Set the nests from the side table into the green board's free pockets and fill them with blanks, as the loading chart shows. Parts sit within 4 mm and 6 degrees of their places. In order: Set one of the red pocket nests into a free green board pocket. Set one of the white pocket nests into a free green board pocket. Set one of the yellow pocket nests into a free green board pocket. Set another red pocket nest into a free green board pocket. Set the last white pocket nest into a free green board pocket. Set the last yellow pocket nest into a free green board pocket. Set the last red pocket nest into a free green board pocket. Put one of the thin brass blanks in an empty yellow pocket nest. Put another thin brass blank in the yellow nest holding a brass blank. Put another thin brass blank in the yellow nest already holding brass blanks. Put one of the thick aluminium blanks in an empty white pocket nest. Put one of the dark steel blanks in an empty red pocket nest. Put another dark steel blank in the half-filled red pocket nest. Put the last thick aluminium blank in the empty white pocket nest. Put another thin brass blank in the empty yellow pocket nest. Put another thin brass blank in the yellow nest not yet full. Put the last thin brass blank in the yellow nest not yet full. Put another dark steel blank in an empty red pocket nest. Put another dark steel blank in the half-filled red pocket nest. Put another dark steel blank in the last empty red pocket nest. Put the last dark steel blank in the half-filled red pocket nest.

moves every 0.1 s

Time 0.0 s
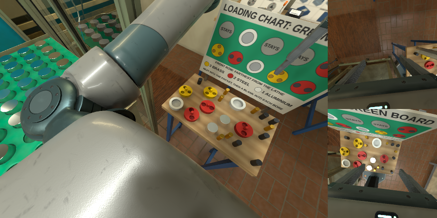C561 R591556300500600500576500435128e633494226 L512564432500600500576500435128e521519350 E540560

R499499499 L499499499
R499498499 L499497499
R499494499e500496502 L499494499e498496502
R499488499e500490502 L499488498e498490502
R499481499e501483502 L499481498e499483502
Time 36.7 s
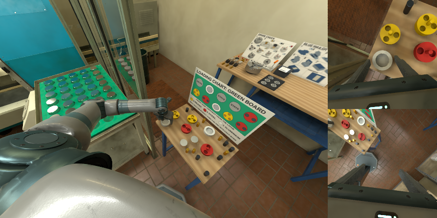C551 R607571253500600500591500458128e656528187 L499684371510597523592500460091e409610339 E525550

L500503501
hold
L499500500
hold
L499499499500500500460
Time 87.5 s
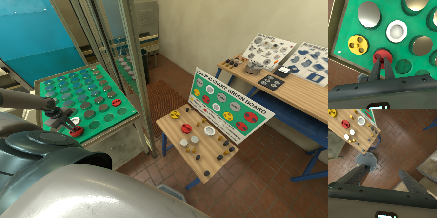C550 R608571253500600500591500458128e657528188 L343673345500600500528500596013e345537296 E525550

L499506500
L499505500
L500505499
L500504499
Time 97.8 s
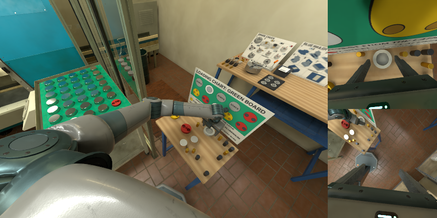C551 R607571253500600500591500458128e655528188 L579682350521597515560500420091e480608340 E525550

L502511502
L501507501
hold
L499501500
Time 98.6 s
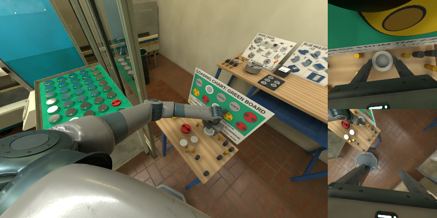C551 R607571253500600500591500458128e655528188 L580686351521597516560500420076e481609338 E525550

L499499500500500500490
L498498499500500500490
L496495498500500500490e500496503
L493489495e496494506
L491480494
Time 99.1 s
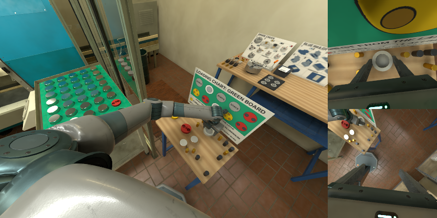C551 R607571253500600500591500458128e655528188 L579685351521597516560500420076e480608339 E525550

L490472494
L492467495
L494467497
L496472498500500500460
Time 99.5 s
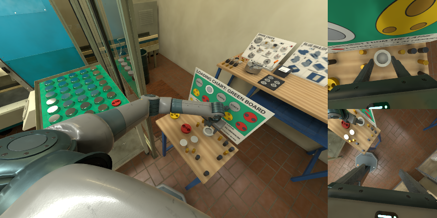C551 R607571253500600500591500458128e655528188 L577675349521596516560500420066e478605342 E525550

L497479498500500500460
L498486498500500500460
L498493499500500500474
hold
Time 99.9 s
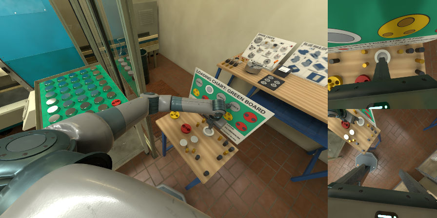C551 R607571253500600500591500458128e655528188 L576670349521596516560500420000e477603344 E525550

hold
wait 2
L501497501500500500540
L501496501499500501540
L500496501498500503540
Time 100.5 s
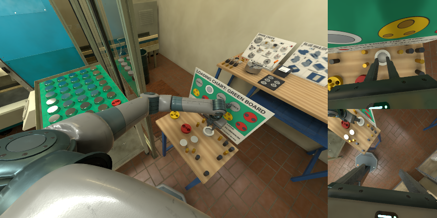C551 R607571253500600500591500458128e655528188 L577670349521597516560500420040e478603344 E525550

L497497499496500505540
L495498497495500507538
L494499497495500507500
L496499498496500506500
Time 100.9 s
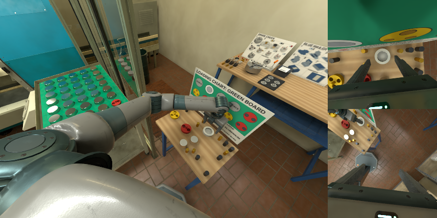C551 R607571253500600500591500458128e655528188 L576670349514598511560500420091e481601343 E525550

L498499500497500504500
hold
L499499500
hold
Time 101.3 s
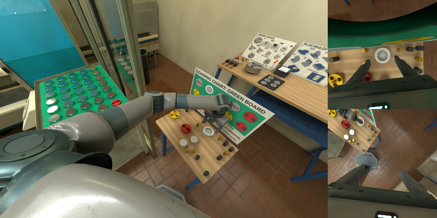C551 R607571253500600500591500458128e655528188 L576670349511599508560500420091e483600343 E525550

hold
L500505500
L501512501
L502522501
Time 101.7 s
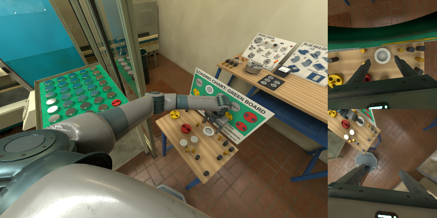C551 R607571253500600500591500458128e655528188 L576672349511599508560500420091e484601342 E525550

L503528502
L503530501
L502529502e507508491
L501523502
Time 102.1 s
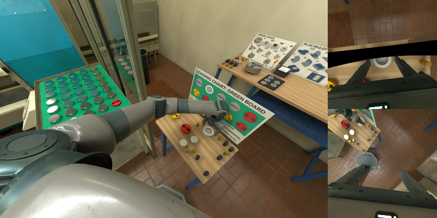C551 R607571253500600500591500458128e655528188 L578682350511599508560500420091e486604339 E525550

L501517502
L500511500
L500507500
L499504499
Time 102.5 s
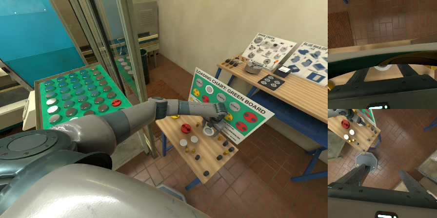C551 R607571253500600500591500458128e655528188 L578686350511599508560500420091e487605338 E525550

hold
hold
hold
L499499500500500500460
L499499500500500500460
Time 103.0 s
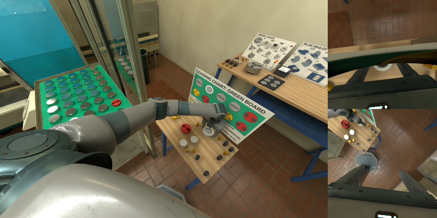C551 R607571253500600500591500458128e655528188 L578686350511599508560500420082e487606338 E525550

L499498500500500500460
L498498499500500500490
L498496499500500500490
L497492498500500499490
L496484498
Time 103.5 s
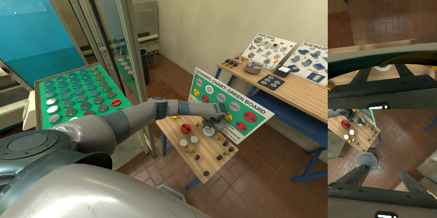C551 R607571253500600500591500458128e655528188 L578686350511599508560500420076e486605338 E525550

L495476497
L495469497
L496467498
L496469499
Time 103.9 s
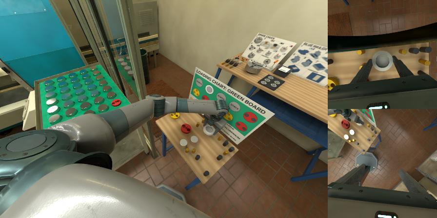C551 R607571253500600500591500458128e655528188 L577677349512599509560500420076e484603341 E525550

L498474499
L498482498
hold
L498495499
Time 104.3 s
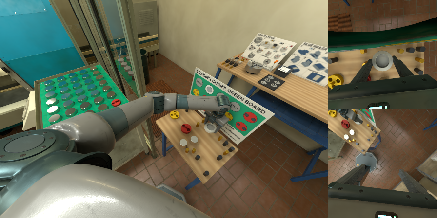C551 R607571253500600500591500458128e655528188 L577671349511599508560500420076e484600342 E525550

hold
hold
hold
L498494499
L496489499
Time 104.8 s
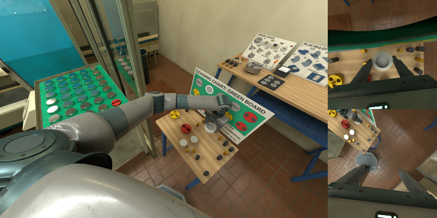C551 R607571253500600500591500458128e655528188 L577670349511599508560500420076e484600343 E525550

L488482498
L476479497500498500500
L460481497500494500500e467497515
L446485496500490500500e455501516
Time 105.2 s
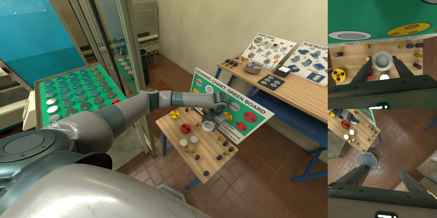C551 R607571253500600500591500458128e655528188 L571665348512599509562500421076e477599346 E525550

L434491495500486501500
L428495494499484501500
L425498494499482501500
L424499494499482501500
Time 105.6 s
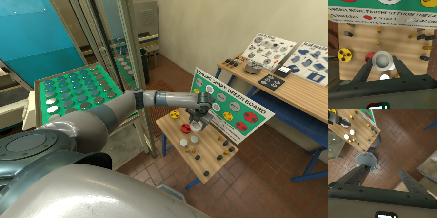C551 R607571253500600500591500458128e655528187 L547662347510599511575500434076e459601350 E525550

L424500494499481501500
L424499495500480500500e435505498
L424500495500479500500e434503495
L424500495500479500500e433501493
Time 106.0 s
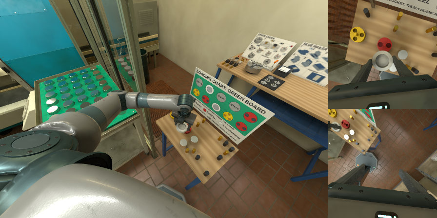C551 R607571253500600500591500458128e655528187 L523663345507599513588500452076e437604349 E525550

L424500495499479501500
L423500496499479501500
L424499497499479501500
L424499497500478500500
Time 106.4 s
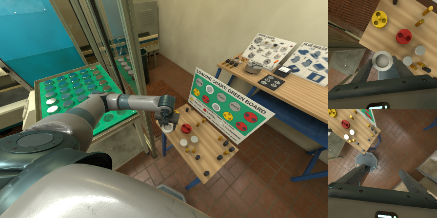C551 R607571253500600500591500458128e656528187 L499663344504599513597500474076e416604345 E525550

L424499498500478500500
L424499499500478500500e431480477
L424499500500478501500e432474476
L424499502500478501500
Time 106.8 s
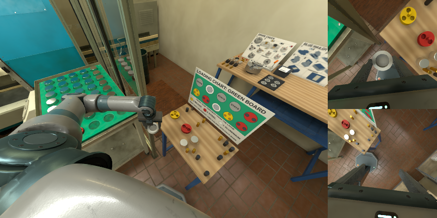C551 R607571253500600500591500458128e656528187 L475663344501599514600500499076e393598338 E525550

L425500504500478501500
L425500506500478500500
L425499508500478500500
L425498509500478500500
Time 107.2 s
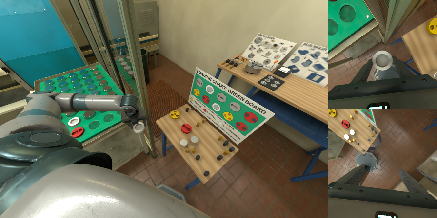C551 R608571253500600500591500458128e656528187 L452663347497599514597500524076e372587328 E525550

L426498510500478500500
L426499511500478500500
L426499512500478501500
L426499513500479501500
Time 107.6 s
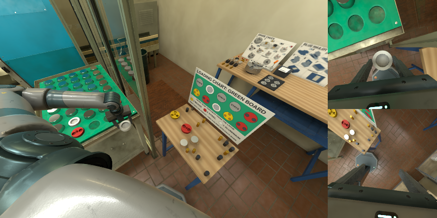C550 R608571253500600500591500458128e656528188 L428663350494599512588500547076e358571317 E525550

L427498513500479500500
L427498513500480500500
L427498512500480500500
L427498513501480500500
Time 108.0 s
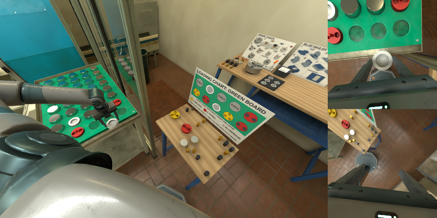C550 R608571253500600500591500458128e656528188 L405663355491599510576500565076e350555309 E525550

L427498513501481500500
L427498513501481501500
L427500513500482501500
L430502513500484501500e495485488
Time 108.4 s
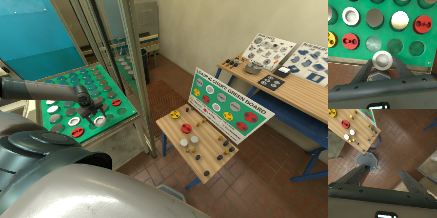C550 R608571253500600500591500458128e656528188 L381663360489599508560500580076e348544303 E525550

L438508511500487500500
L450514509501491500500
L466522506
L480526503
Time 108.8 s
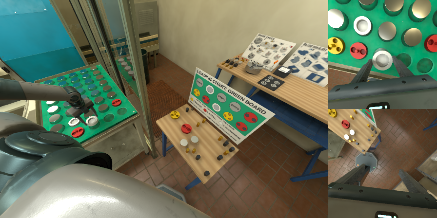C550 R608571253500600500591500458128e657528188 L367668363489599507552500585076e347543302 E525550

L491525501
L497519500
L499511498
hold
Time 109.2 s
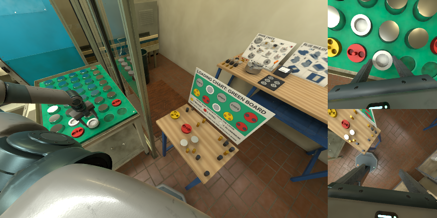C551 R608571253500600500591500458128e656528188 L364675363488599507552500586076e348547304 E525550

hold
hold
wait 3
L502498500
hold
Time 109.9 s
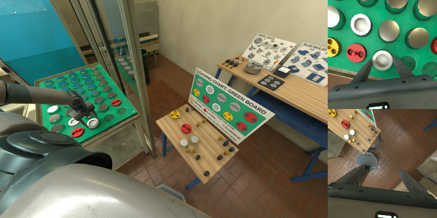C551 R608571253500600500591500458128e656528188 L365675363488599507552500586076e348548304 E525550

hold
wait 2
L500500498
L499502498
L498504497
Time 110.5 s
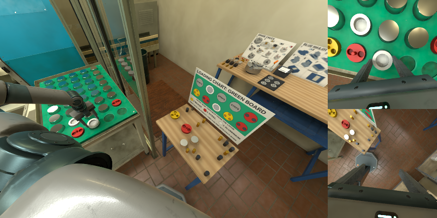C551 R608571253500600500591500458128e656528188 L365676363488599508552500585076e348548304 E525550

L498504498
L499503498
L500502499
L500503499
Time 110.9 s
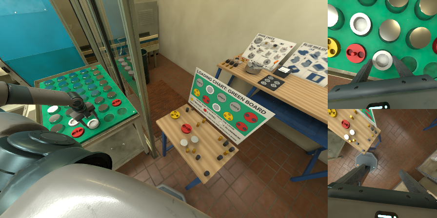C551 R608571253500600500591500458128e656528188 L364677363488599508552500586076e348549304 E525550

L500504499
L500505498
L501506498
L501506499
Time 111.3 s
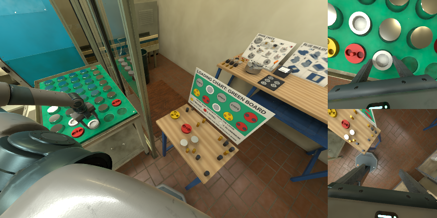C551 R608571253500600500591500458128e656528188 L364679363488599507552500585076e348550305 E525550

L500505499500498500500
L500503499500492500500
L500501499500485500500
L500501499500483500500
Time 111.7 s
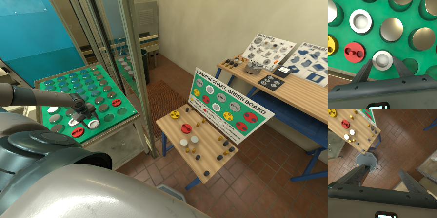C550 R608571253500600500591500458128e656528188 L364680363487599506546500589076e348551306 E525550

L500501499500485500500
L500501499500493500500
L501501499500501500500
L501501498500504500500
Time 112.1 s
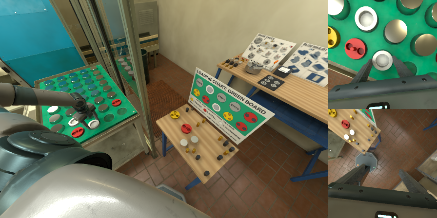C550 R608571253500600500591500458128e656528188 L364680363487599505536500593076e349552306 E525550

hold
L500501498
hold
hold
L500501498500501499514
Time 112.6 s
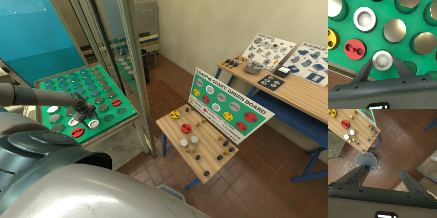C550 R608571253500600500591500458128e656528188 L364680363487599505539500592076e349552306 E525550

L500501498500501499509
hold
L500499499500500500500
L500498499
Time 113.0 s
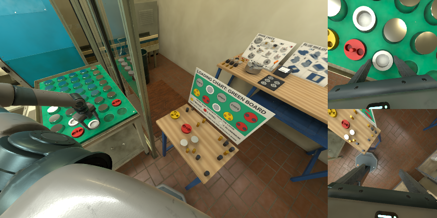C551 R608571253500600500591500458128e657528188 L364681362488599505539500592085e349552306 E525550

L500494499
L501488499
L501477499
L503467498
